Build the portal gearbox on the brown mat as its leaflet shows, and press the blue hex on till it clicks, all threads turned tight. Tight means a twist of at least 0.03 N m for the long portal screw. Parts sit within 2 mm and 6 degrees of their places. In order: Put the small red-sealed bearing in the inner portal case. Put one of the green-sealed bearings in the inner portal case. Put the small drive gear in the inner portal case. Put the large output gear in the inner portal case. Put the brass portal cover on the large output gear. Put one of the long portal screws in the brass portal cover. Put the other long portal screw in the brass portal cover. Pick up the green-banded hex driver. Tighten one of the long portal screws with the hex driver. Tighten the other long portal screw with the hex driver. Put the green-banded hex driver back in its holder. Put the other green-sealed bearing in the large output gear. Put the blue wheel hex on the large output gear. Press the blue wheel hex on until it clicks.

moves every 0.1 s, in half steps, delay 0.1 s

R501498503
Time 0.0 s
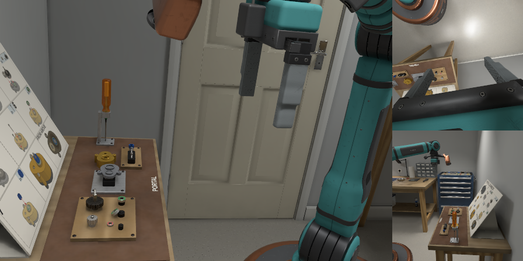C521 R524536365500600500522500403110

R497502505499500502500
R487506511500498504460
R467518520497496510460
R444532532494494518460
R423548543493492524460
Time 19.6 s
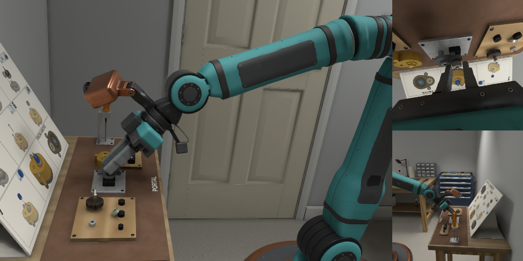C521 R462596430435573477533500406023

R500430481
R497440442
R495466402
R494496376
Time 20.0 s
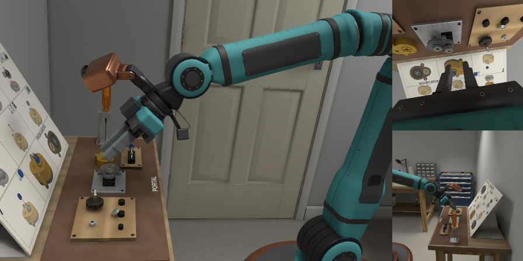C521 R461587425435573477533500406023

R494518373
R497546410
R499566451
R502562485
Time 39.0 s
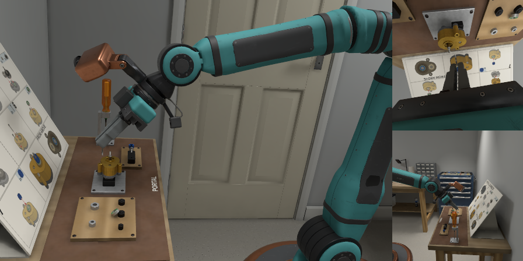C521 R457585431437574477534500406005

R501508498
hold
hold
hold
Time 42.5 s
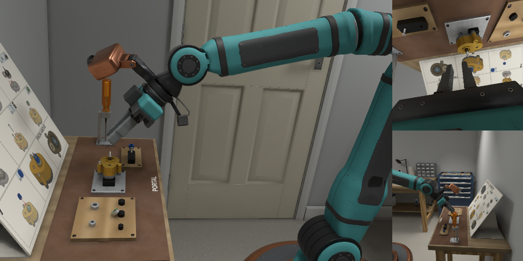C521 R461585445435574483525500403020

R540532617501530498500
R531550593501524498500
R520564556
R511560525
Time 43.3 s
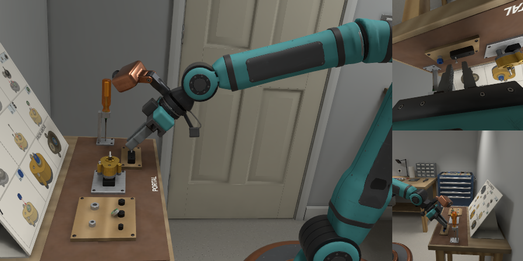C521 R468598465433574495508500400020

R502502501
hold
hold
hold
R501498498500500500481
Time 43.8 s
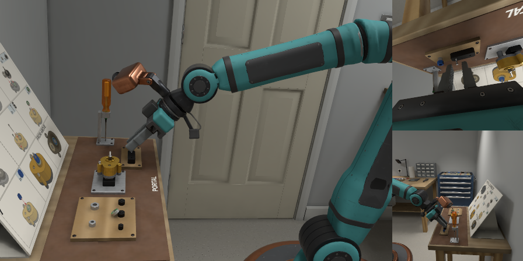C521 R468599465433574495508500400020

hold
hold
hold
R502494501
R502484501
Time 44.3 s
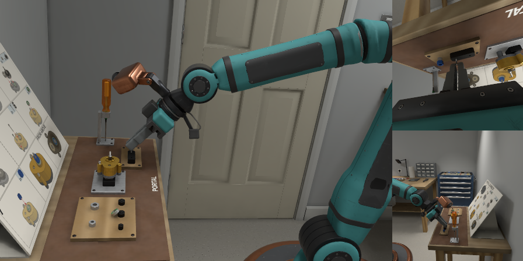C521 R468599465434575495508500400005

R503466499
R503442499
R502432478500498500500
R498438441499492502500
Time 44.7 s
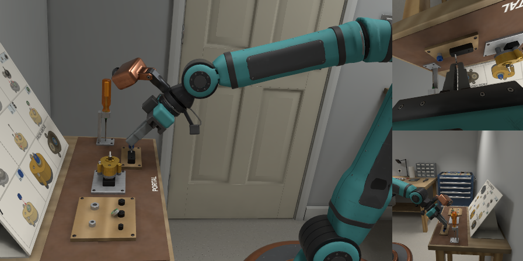C521 R468595465434575495508500400005

R497454403499486502500
R497472380500484500500
R496482377500482500500
R497492384500484500500
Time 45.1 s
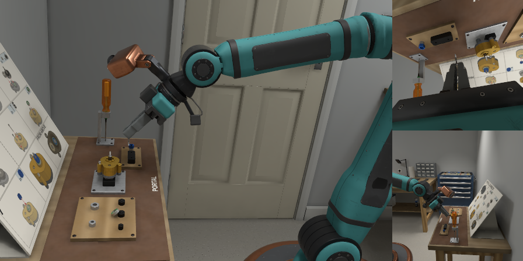C521 R467587452434574491514500401005

R498498406499486502500
R500504430497490501500
R500506456
R500506477
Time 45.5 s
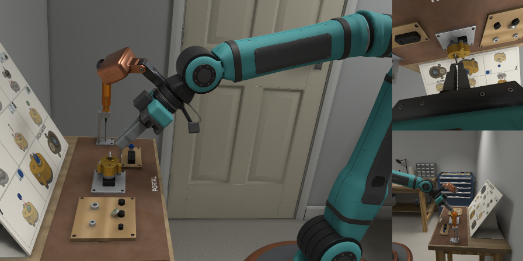C521 R467586435434574486521501402005

R502504489500498500500
hold
hold
hold
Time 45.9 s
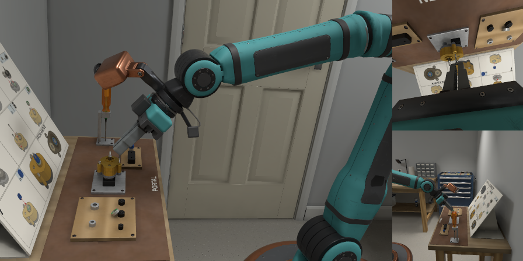C521 R466587432435574485523500403005

R502502501
R502506501
R502510501
R502508501
hold
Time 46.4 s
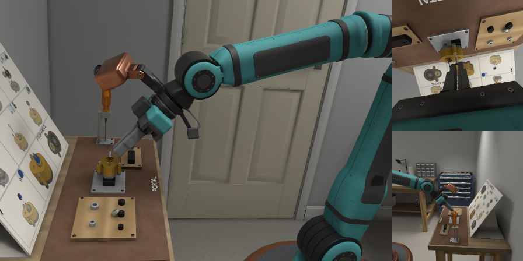C521 R466588432435574485523500403005

hold
hold
R502506501
R502514501
R500518500
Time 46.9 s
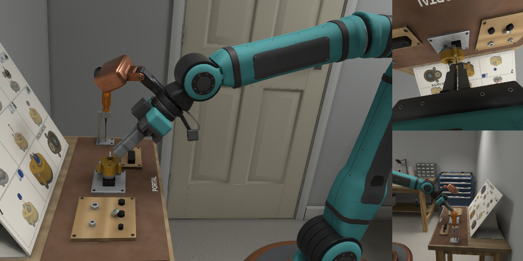C521 R466589432435574485523500403005

R501518498
R503514499
R503510499
R502504501
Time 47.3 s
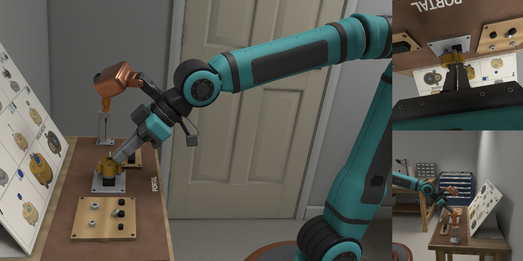C521 R466593432435574485523500403005

hold
hold
R502500501500500500510
R502500501500500500508
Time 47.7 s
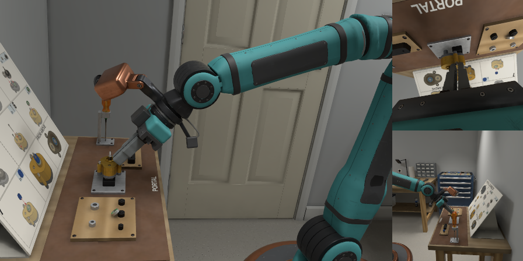C521 R466593432435574485523500403005

hold
hold
R503492499
R503480499
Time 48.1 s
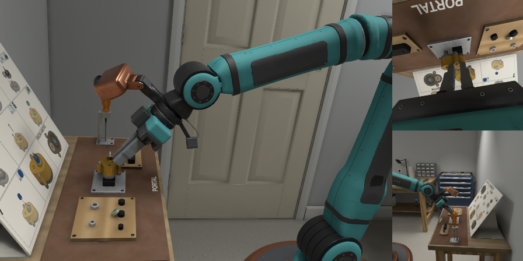C521 R466594432435574485523500403013

R500462504501496494500
R497440512503492488500
R493420528506486478534
R488404544507482472500
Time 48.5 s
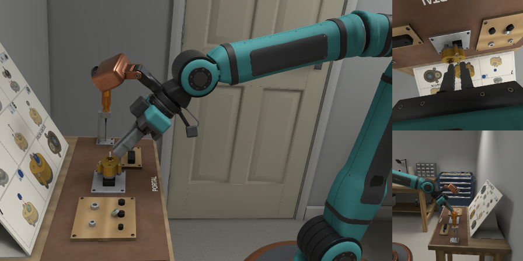C521 R466587433438577484525500403014

R481398563509480468500
R476400576510478467500
R474404587512478468500
R471410592514478469500
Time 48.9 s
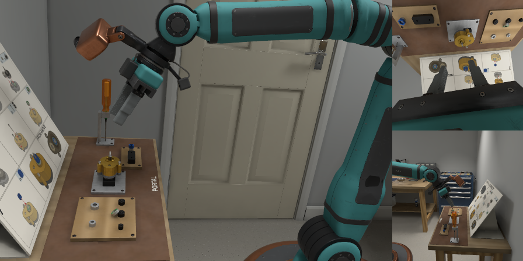C521 R463571443455588482536500407047

R471414597517478468500
R470418601517478468500
R467422606519478467500
R467426611519478467500
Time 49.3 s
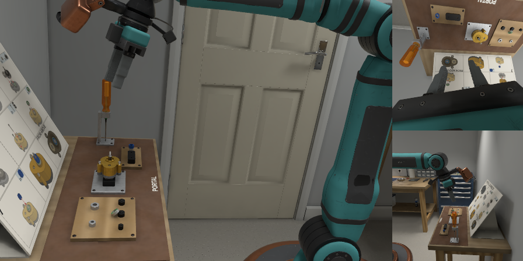C521 R458557459474595485548500412047

R465432614521478468500
R465440619523478469500
R468472604520480474500
R479524576516486481500
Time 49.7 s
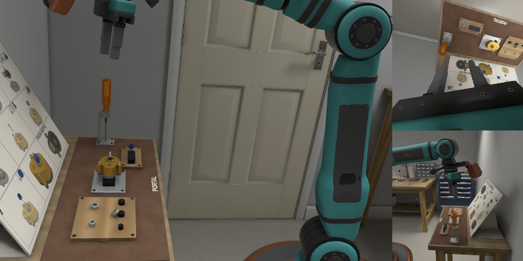C521 R452546478493600495559500420047

R488578544509492489500
R497612517506496494500
R501624505
R503624499
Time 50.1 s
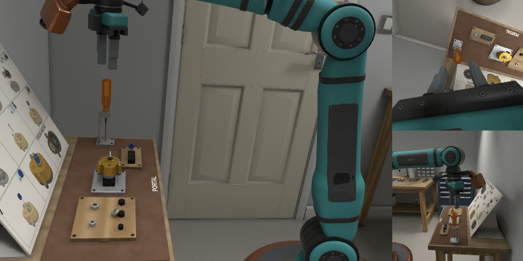C521 R449558486500600499564499423047

R503608499
R503584499
R503554499
R503532499
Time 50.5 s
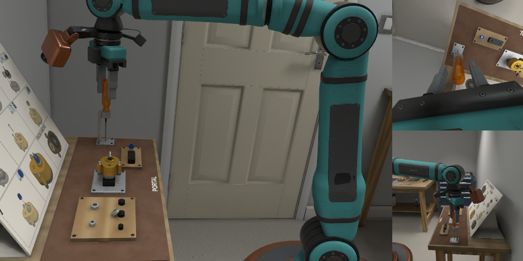C521 R449576486500600500564500423047

R501516498
hold
hold
hold
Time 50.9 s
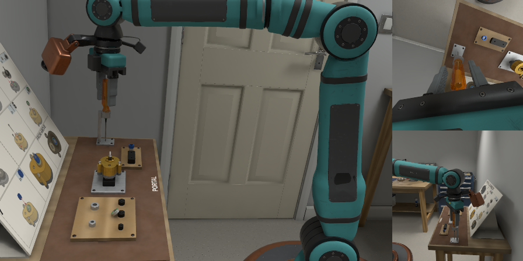C521 R449580486500600500564500423047

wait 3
R504496498
hold
hold
R502498497500500500460
R501498498500500500460
R501498498500500500460
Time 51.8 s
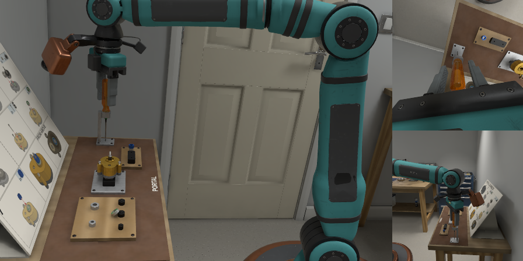C521 R449579486500600500564500423034

R503496499500500500477
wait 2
R503492499
R503482499
R503460499
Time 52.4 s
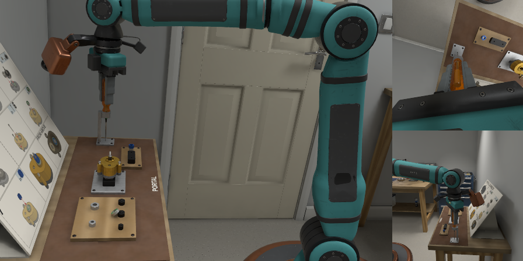C521 R449579486500600500564500423019

R503434499
R503408499
R503386499
R501372498
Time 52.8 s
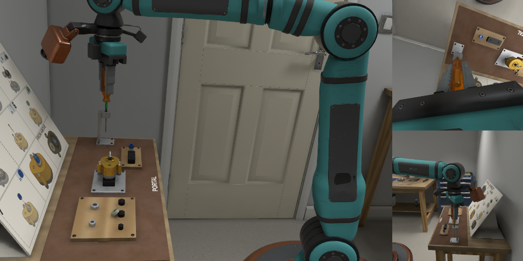C521 R449571486500600500564500423019

R502366497500496500500
R506384478500472500500
R512422444500432500500
R516462414500396500500
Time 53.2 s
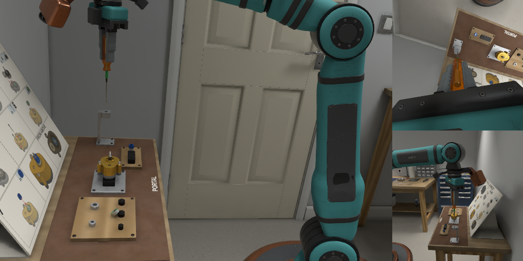C521 R449550485500600500566500425019

R518488395500376500500
R520502391500370500500
R521510389500368500500
R521516389500368500500
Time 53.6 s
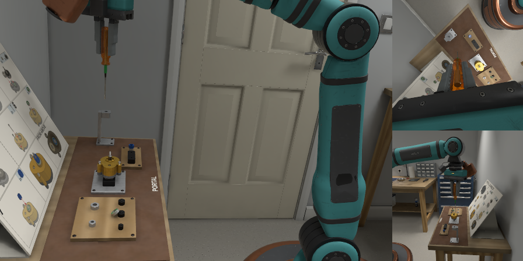C521 R452546470500600500598500480019

R520520388498368499500
R520524391498368499500
R519526393498366499500
R520534396498366499500
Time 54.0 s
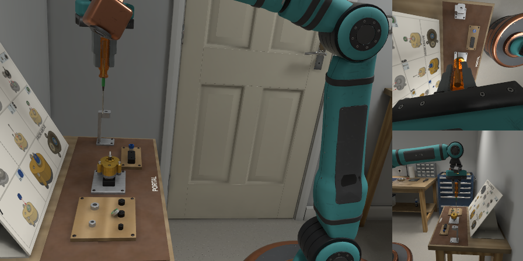C521 R455549452500600500584500554019

R519540397500366500500
R516550414500382500500
R512560440500406500500
R509560466500438500500
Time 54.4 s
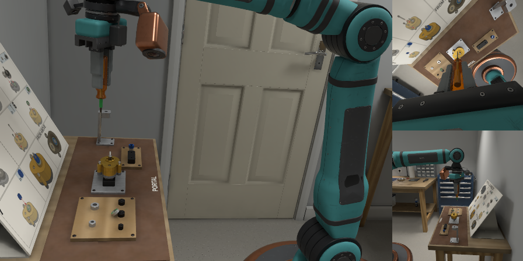C521 R457556435500600500524500597019

R504548486
R503532495500486500500
R503518499
hold
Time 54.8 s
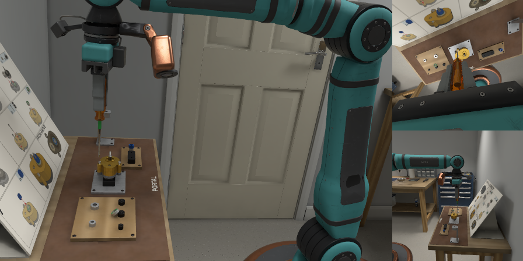C521 R458565431500600500497500600019

hold
R502498501
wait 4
R501498503
hold
hold
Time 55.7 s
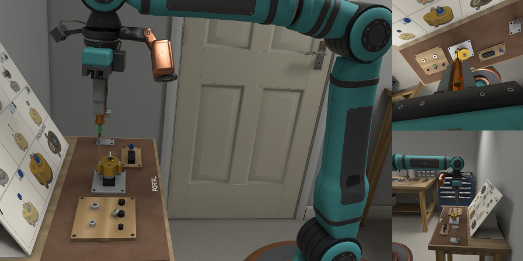C521 R458566431500600500496500600019

hold
hold
R504498500
hold
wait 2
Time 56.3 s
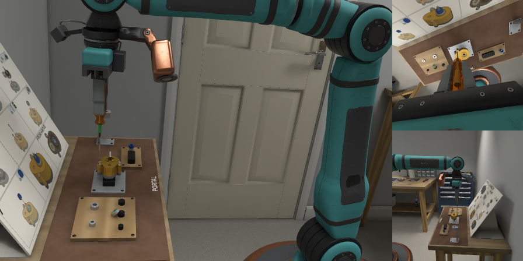C521 R458566431500600500496500600019

hold
R502502501
R504506500
hold
R503502499
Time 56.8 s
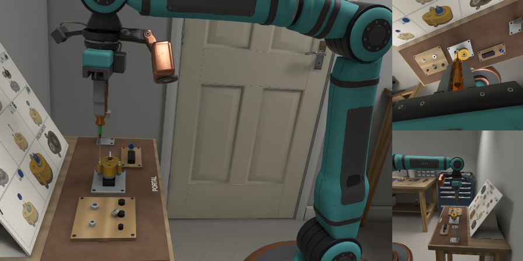C521 R458567431500600500496500600019

R502500501
hold
hold
R502500501498546499500
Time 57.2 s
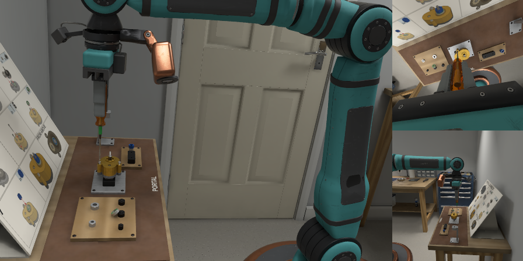C521 R458567431500600500496500600019

R502500501498594499500
R502500501500630500500
R502500501500642500500
R502500501500644500500
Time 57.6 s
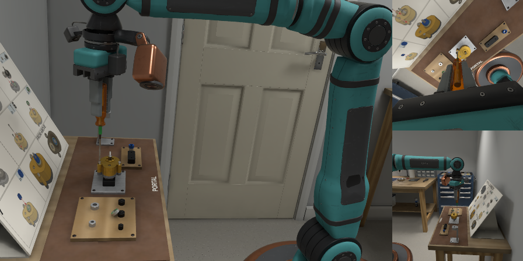C521 R458567431500600500545500589019

R502500501500646500500
R502500501500646500500
R502500501500646500500
R502500501500644500500
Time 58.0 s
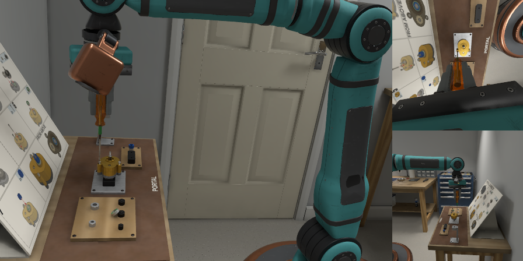C521 R458567431500600500596500527019

R504500500500644500500
R504500500500644500500
R504500500500646500500
R503500499500646500500
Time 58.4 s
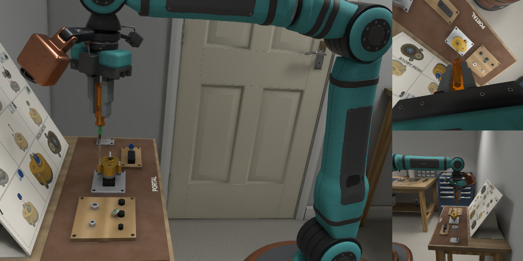C521 R458567431500600500585500447019

R503500499500646500500
R503500499500646500500
R503500499500646500500
R503500499500644500500
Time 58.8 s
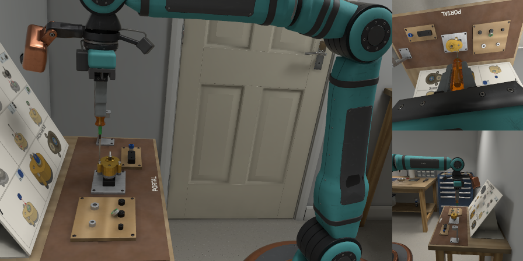C521 R458567431500600500517500401019

R503500499500644500500
R503500499500644500500
R503500499500646500500
R503500499501646498500
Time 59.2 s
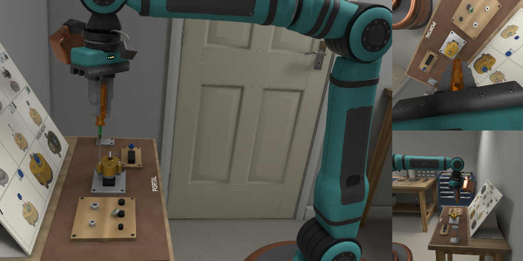C521 R458567431500600500439500421019

R501500498501646498500
R501500498501646498500
R501500498500646500500
R503500499500646500500
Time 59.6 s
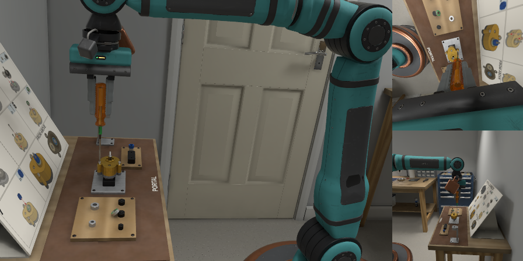C521 R458567431500600500400500493019

R500500500500644500500
R502500501500644500500
R502500501500638500500
R502500501500600500500
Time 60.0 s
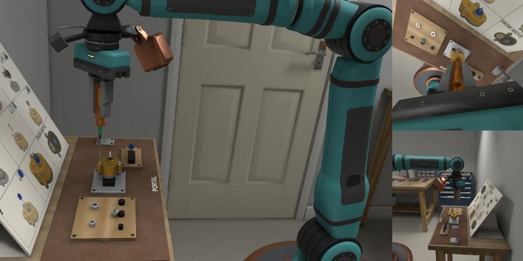C521 R458567431500600500427500568019

hold
hold
hold
hold
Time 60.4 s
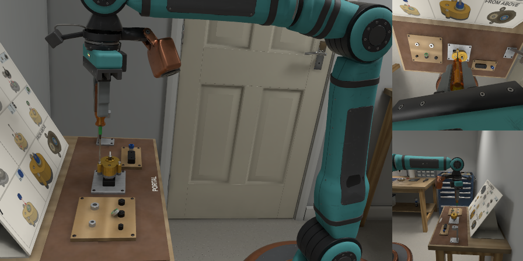C521 R458567431500600500453500588019

hold
R502494501
R500490500500494500500
R500488500500454500500
R502492501500410500500
R502494501500374500500
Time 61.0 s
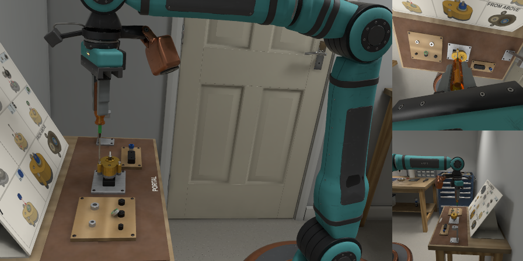C521 R458566431500600500443500582019

R503496499500362500500
R503496499500358500500
R503498499500358500500
R502498501499356502500
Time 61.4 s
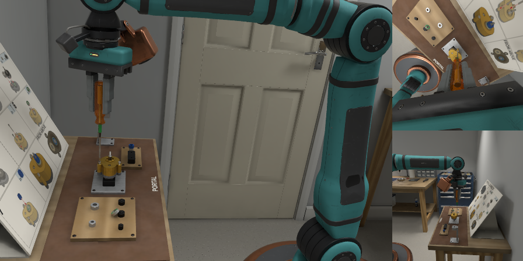C521 R458566431501600500401501517019

R502498501499356502500
R502496501499356502500
R503496499501356503500
R503496499499356502500
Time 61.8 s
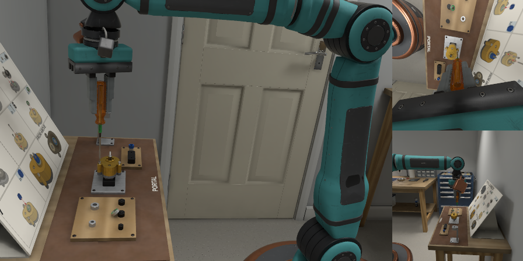C521 R458566431501600500421500439019

R503498499500356500500
R503498502500356500500
R502498501500356500500
R503496502499356502500
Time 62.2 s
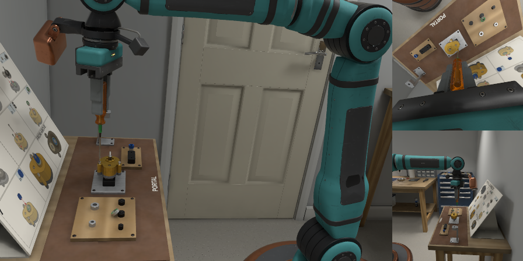C521 R458566431500600500492500400019

R502496501499356502500
R502498501500356500500
R502498501500356500500
R502498501498356499500
